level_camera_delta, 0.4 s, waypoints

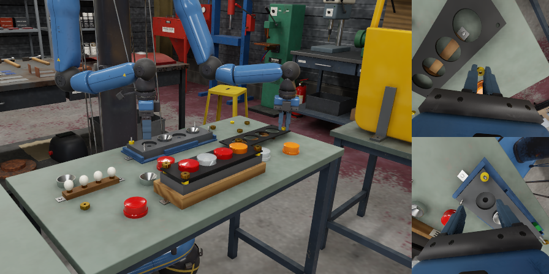R -195 438 1193, 1 100 1, -14 -1 99, 70. L 328 457 1356, 0 100 0, 98 0 -20, 17. Base. Camera 525, 1 35 94, 100 -3 0

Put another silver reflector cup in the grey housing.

R396511380499500501500 L350477500500500501494 B500500500
